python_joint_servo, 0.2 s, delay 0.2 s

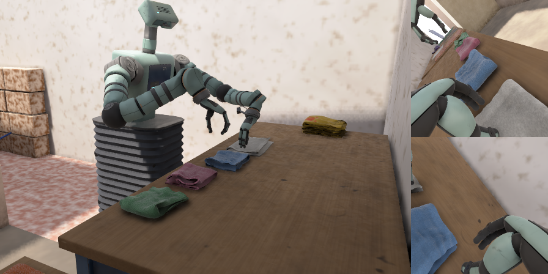R joints 39 55 -10 109 82 -102 56, 546 -303 946, 0 0 -100, 99 15 0, 32, tips 13 17 105, 18 62 105, 4 61 105. L joints 71 14 -44 56 102 -81 -26, 566 -56 840, 0 -2 -100, -3 100 -1, 41, tips 13 -13 105, 18 -66 105, 3 -67 105. Torso joints 219. Base. Camera 1004 -1350 1214, -42 87 -25, 90 44 1
right.servo_j([0.683, 0.951, -0.174, 1.895, 1.433, -1.781, 0.972])
right.gripper.move(0.032)
right.move_thumb(0.013, 0.017, 0.105)
right.move_index(0.018, 0.062, 0.105)
right.move_middle(0.004, 0.061, 0.105)
left.servo_j([1.237, 0.250, -0.767, 0.971, 1.781, -1.408, -0.450])
left.gripper.move(0.041)
left.move_thumb(0.013, -0.013, 0.105)
left.move_index(0.018, -0.066, 0.105)
left.move_middle(0.003, -0.067, 0.105)
torso.move(0.219)
base.move(0.000, 0.000, 0.000)

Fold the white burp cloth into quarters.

right.servo_j([0.677, 0.956, -0.171, 1.898, 1.436, -1.780, 0.970])
left.servo_j([1.216, 0.220, -0.766, 0.914, 1.758, -1.373, -0.516])
left.move_thumb(0.013, -0.012, 0.105)
